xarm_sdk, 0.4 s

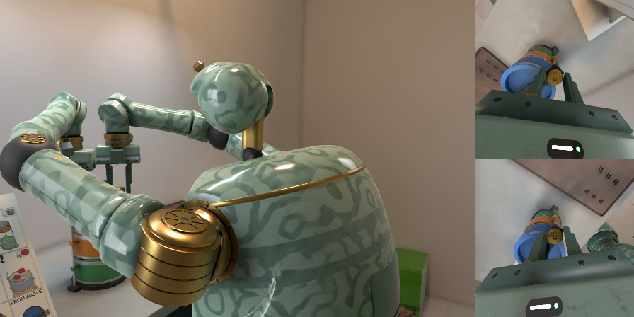R 593 -119 222, 0 -1 -100, -75 -66 1, 34. L 594 32 224, 0 -1 -100, 79 62 -1, 34. Base. Camera -214 641 462, 50 -86 -14, -86 -50 1
right.set_servo_cartesian([592.7, -119.4, 222.4, 179.7, -0.5, -48.7])
right.set_gripper_position(261)
left.set_servo_cartesian([593.9, 32.5, 224.1, -179.7, 0.2, 128.2])
left.set_gripper_position(266)
base.move(0.0, 0.0, 0.0)

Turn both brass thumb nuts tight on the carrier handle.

right.set_servo_cartesian([592.9, -119.6, 222.8, 179.5, -0.4, -66.2])
right.set_gripper_position(138)
left.set_servo_cartesian([593.6, 32.5, 223.9, -179.8, 0.2, 110.8])
left.set_gripper_position(142)
base.move(-0.1, 0.2, 0.0)
